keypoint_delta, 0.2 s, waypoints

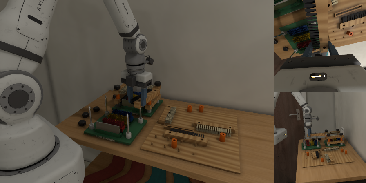R -8 338 729, 1 100 0, 82 0 -57, 51. Camera 491, -1 38 93, 100 2 0

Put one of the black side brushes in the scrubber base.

R472498489501499487494500512
